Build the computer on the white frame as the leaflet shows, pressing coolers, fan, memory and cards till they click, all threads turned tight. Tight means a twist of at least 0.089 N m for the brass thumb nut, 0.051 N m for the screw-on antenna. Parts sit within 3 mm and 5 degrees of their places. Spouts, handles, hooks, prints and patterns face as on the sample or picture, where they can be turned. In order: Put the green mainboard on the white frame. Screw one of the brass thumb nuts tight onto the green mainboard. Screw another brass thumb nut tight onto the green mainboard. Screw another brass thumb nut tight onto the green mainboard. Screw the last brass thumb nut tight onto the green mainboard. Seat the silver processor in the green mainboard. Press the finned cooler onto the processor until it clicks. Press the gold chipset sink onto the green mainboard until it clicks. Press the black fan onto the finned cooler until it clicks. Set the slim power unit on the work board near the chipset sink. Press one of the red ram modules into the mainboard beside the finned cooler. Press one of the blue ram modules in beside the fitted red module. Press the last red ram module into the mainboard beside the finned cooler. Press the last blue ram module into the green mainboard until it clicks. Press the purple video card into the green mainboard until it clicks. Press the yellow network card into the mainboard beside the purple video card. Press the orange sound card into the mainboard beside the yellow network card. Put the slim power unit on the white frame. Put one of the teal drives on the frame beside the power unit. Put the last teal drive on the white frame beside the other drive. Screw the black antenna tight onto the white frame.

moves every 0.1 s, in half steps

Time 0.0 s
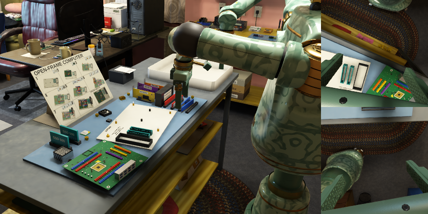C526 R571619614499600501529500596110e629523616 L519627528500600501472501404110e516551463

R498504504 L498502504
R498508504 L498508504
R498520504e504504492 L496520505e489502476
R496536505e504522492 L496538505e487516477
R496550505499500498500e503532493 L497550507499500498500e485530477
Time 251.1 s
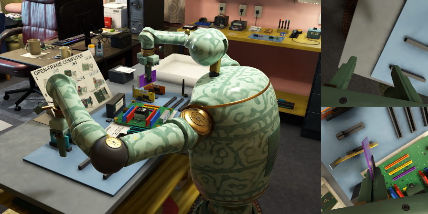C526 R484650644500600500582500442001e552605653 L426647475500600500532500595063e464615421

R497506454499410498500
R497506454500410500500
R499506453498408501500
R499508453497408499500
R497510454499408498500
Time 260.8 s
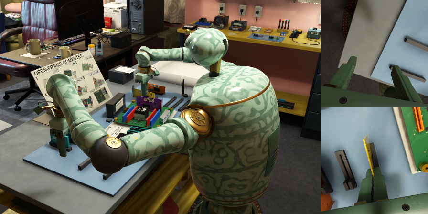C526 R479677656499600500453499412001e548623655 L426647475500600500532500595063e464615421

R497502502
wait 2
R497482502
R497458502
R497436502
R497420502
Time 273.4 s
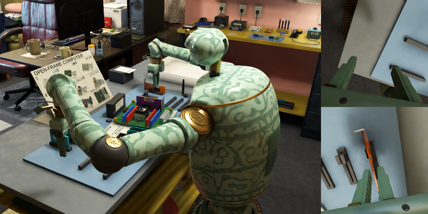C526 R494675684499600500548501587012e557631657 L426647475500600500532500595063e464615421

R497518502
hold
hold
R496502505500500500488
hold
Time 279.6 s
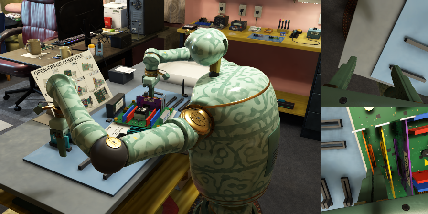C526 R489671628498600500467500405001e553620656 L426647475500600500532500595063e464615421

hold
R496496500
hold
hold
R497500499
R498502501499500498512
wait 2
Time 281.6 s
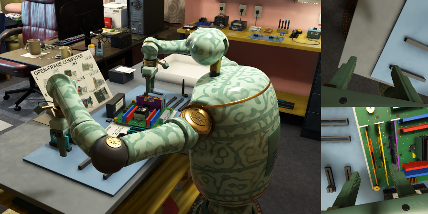C526 R487657627499600499474499403054e551613654 L426647475499600500532500595063e464615421

R440484488500444500500
R424490483500428500500
R413494480500418500500
R408500478500414500500
R408504478500412500500
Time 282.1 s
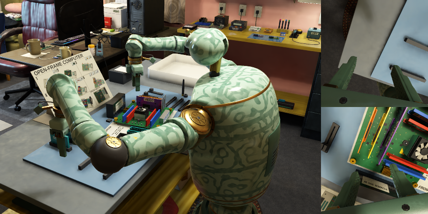C526 R468654622500600499538499408054e533608644 L426647475499600500532500595063e464615421

R408508478500412500500
R406510479498414501500
R414516482498422501500
R426524487501434502500
R445542492501452502500
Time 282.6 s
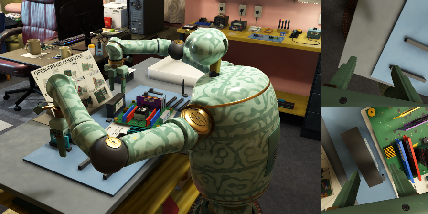C526 R447657617501600499590499456054e515608626 L426647475499600500532500595063e464615421

R461556496501470502500
R478544501500486500500
R488518502
hold
hold
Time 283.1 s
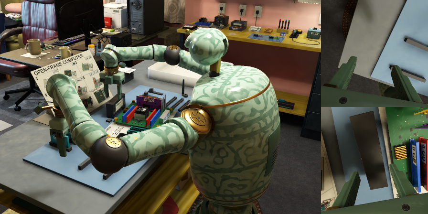C526 R442664616500600500595499469054e511613622 L426647475499600500532500595063e464615421

R497508515
R500510525498502501500
R503512530
R502516529498502501500
R499530519
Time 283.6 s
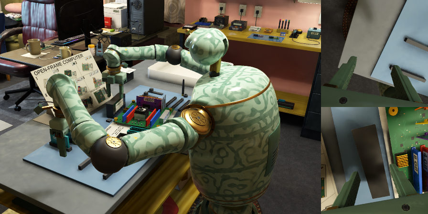C526 R444666621499600499595500468054e513614626 L426647475500600500532500595063e464615421

R496540509
R493538504
R492530502
hold
R494508501
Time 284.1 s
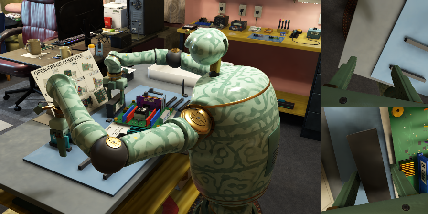C526 R445673622500600499595500468054e514618627 L426647475500600500532500595063e464615421

hold
R493504504500500500460
R493502504500500500460
R493502504500500500460
R492502502500500500490
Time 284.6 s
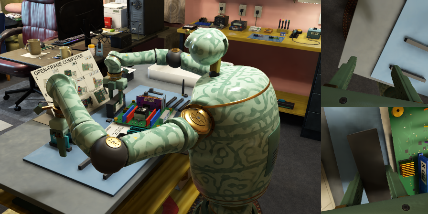C526 R445673622499600499595500468038e514618628 L426647475500600500532500595063e464615421

R492504502500500500490
R492504502500500500490
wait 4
R492484502
R492464502
R493442504
R494426501500502500500
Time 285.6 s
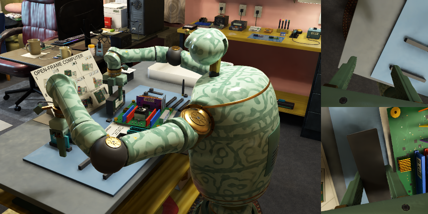C526 R444667622499600499595500468038e514614627 L426647475500600500532500595063e464615421

R498406492500508500500
R502396476500516500500
R514422451500532500500
R524458425499546498500
R531482404499560498500
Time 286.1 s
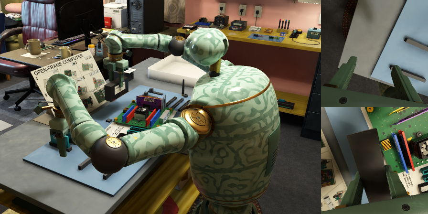C526 R448647611499600499585501448038e516602625 L426647475500600500532500595063e464615421

R538488392499568498500
R541492385500570500500
R540494383498572501500e504498503
R538500384498572501500e493504492
R538504384499570498500
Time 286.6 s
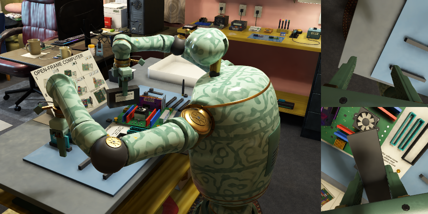C526 R459644582498600500537500407038e516602624 L426647475500600500532500595063e464615421

R540508383499570498500
R541512385500570500500
R538518396498564501500
R530528410498556501500
R521564435499540498500
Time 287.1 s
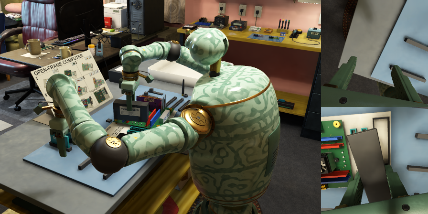C526 R470649554498600500478500402038e508606614 L426647475500600500532500595063e464615421

R512592461499524498500
R506582483
R500550496498504501500
R497520499
hold
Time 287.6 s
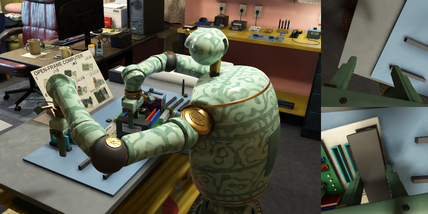C526 R472665548498600500467499406038e505617613 L426647475500600500532500595063e464615421

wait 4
R497500499
hold
hold
hold
R500502500499498498500
R502506499501498497500
R500508500
R500510500
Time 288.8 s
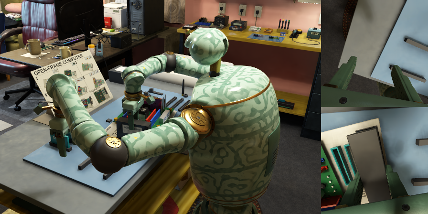C526 R472666548499600500468500405038e505618612 L426647475500600500532500595063e464615421

R498518501
R498524501
R500524500499500498500
R498516501
R498508501
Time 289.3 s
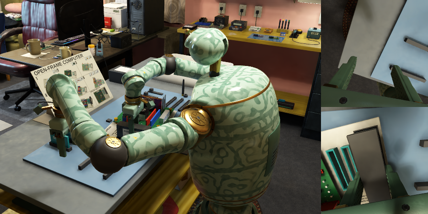C526 R472671548499600500468500405038e505621613 L426647475500600500532500595063e464615421

hold
hold
hold
R500504500499500498511
hold
hold
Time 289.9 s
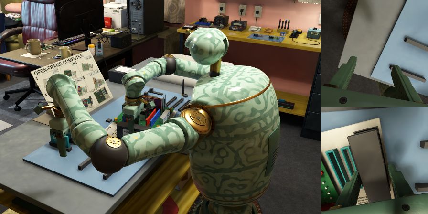C526 R473671548500600500468500405049e505621613 L426647475500600500532500595063e464615421

R496502500
R496502500500500500500
hold
hold
R498490501 L491506517500500500460
R498474501 L482512533500502500460
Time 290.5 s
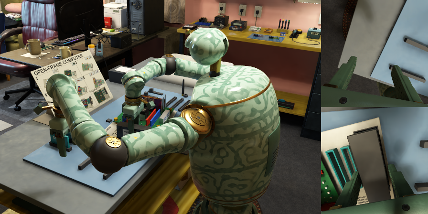C526 R473670548499600500468500405049e505621613 L425647476500600500532500595055e463615422

R497460502 L470522561500506500468
R497452502 L458530585500506500500
R502456512 L448536607500508500500
R509464529 L443538619500508500500
R522468556e526478547 L442538622500508500500
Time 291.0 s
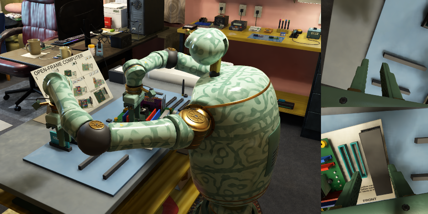C526 R474659551499600500468500405049e507613615 L415655498500600500538500593023e451613441

R533468580 L441538623501508502500
R542470600 L441540623501510502500
R549472612 L442540622501510502500
R553476615501500497500 L445538614501508502500
R552480617 L448534603501506502500
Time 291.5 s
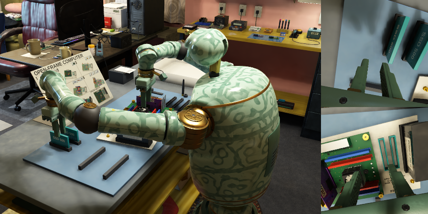C526 R486650576499600500468499405049e523609637 L401664529500600499545500589023e442617474

R552482617 L458524576501504502500
R552484617 L471516551501504502500
R553484615 L480508525
R553486615
R551488616
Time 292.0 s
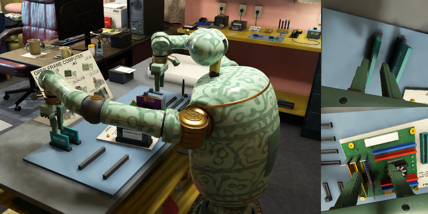C526 R500646607499600500468500405049e552608653 L395668540500600500547500588023e443619490

R552490617
R552492617501500497500
R550494618
R550496618
R551498616
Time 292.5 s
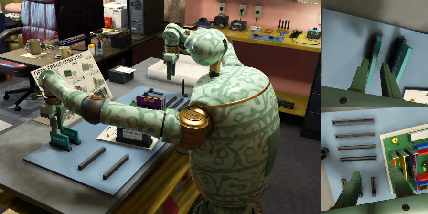C526 R514643637500600500468500405049e578610658 L395667540499600500547500588023e443619490

R548504606
R541512594
R528520569
R516524544
R506520522
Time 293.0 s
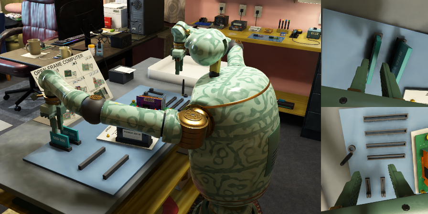C526 R524646658500600500468500405049e590614658 L395667540499600500547500588023e443619490

hold
hold
hold
L498510501
L501518497
L499528498501500497500
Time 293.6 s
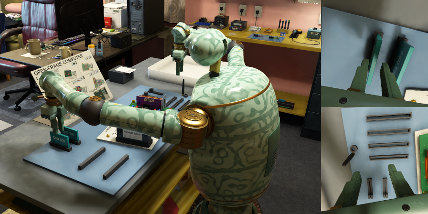C526 R525646659500600501468501405049e590614658 L396669539499600500547500588023e442620488

L496536500
L495534503
L493526504
L493514504
hold
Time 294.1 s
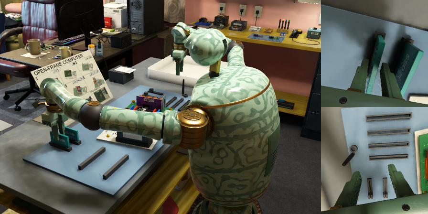C526 R525646659500600501468501405049e590614658 L397675539500600500547500588023e442623487

hold
L493504504500500500478
hold
hold
hold
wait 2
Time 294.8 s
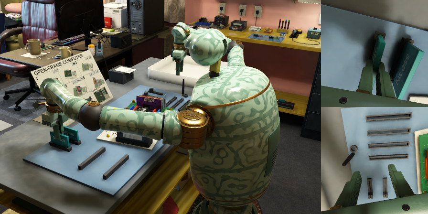C526 R525646659500600501468501405049e590614658 L397675539500600500547500588008e442623487

L493480504
L493454504
L493428504
L493414504
L504400507
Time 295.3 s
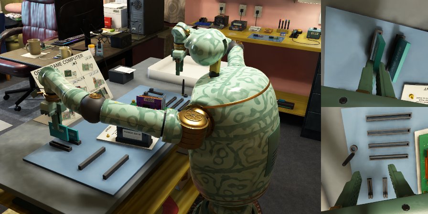C526 R525646659500600501468501405049e590614658 L396661539500600501547499588008e443615489

L523396512499498498500
L554422518497496499500
L580458524499494498500
L601482528499494498500
L614488532501494497500
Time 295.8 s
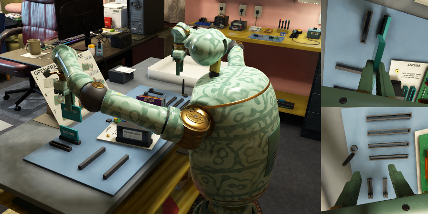C526 R525646659500600501468501405049e590614658 L414644544500600500544500590008e445605484

L623492534501492497500
L624496536501492497500
L621500535499492498500
L622504537499492498500
L624510536501492497500
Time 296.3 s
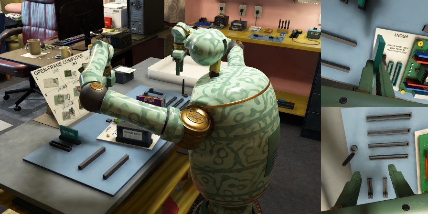C526 R525646659500600501468501405049e590614658 L446642552500600500538501593008e445605484

L623514534502494499500e501516534
L612518531502494499500
L597528530501494497500
L570566523
L543598515501498497500
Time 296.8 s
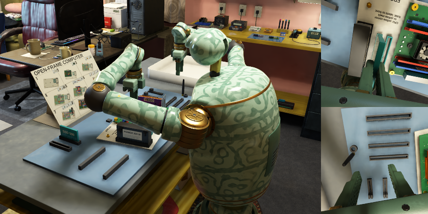C526 R525646659500600501468501405049e590614658 L473650560500600500533500594008e445612495

L520598507
L507574505
L501542502
hold
L497504502
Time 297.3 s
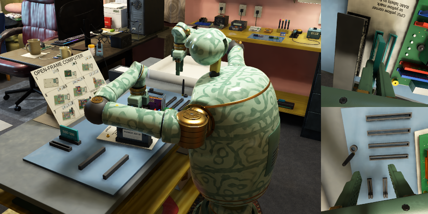C526 R525646659500600501468501405049e590614658 L476666560501600500532499595008e444623496

hold
hold
L499506503
L499510503502500499500
L499512503
L498512501
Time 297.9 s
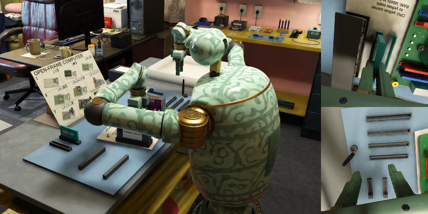C526 R525646659500600501468501405049e590614658 L476667560501600501532499595008e444624496

L498514501501500497500
L498516501
L497522502
L497528504500500500500
L497526504
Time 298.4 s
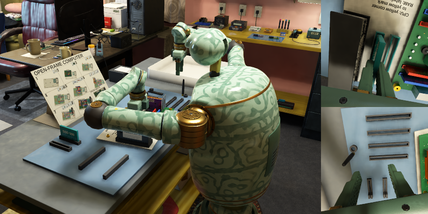C526 R525646659500600501468501405049e590614658 L476672560502600501532498595008e444627495

L497518504
hold
L499506503
hold
hold
L499506503501500497511
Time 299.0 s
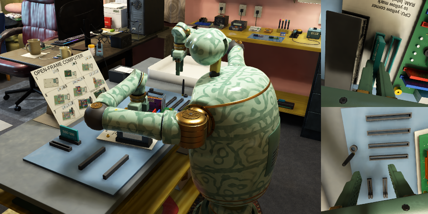C526 R525646659500600501468501405049e590614658 L476673560501600501532499595008e444628495

hold
hold
hold
hold
hold
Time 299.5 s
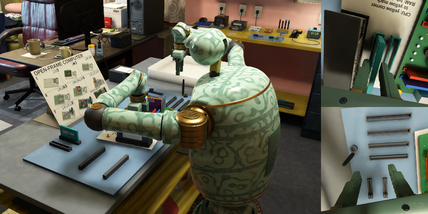C526 R525646659500600501468501405049e590614658 L476674560502600502532498595019e444629495

hold
L497486502
L497466502
L497448502
L497442502500500500503
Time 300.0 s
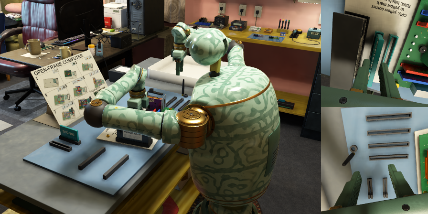C526 R525646659500600501468501405049e590614658 L476667560502600502532498595019e444624495

L482446501
L464456497498502501500
L431470495498504501500
L402478493500506500500
L378486491500508500500
